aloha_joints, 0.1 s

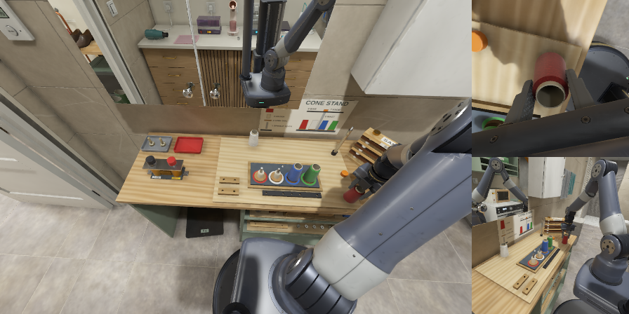R joints 32 39 95 0 46 -163, 422 -228 79, 0 1 -100, -76 -64 0, 43. Torso joints 481. Base. Camera 13 170 718, 58 14 -80, 23 -97 0
[0.565, 0.682, 1.653, 0.008, 0.809, -2.842, 0.39, 0.481, 0.000, 0.000, 0.000]

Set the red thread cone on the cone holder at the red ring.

[0.553, 0.658, 1.661, 0.008, 0.825, -2.829, 0.33, 0.481, 0.000, 0.000, 0.000]
